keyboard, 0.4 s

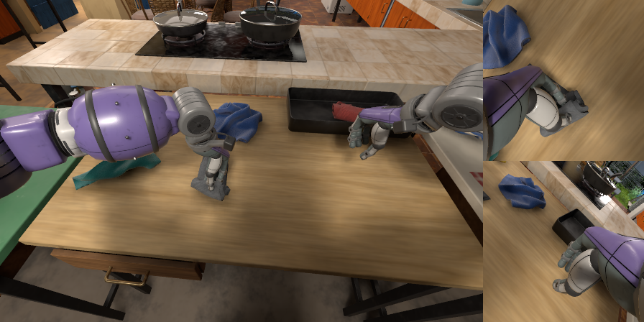R 278 354 350, 1 100 0, -20 0 98, 22, tips 15 28 124, 21 65 125, 4 65 125, -13 66 122. L -73 451 315, -19 89 -43, -37 -46 -81, 6, tips 15 -38 123, 21 -57 125, 5 -59 124, -13 -55 122. Base. Head 0 49. Camera 1306, 0 75 66, 100 0 0

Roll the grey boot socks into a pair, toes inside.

L> d1 w6 k7 q4 j3 x6
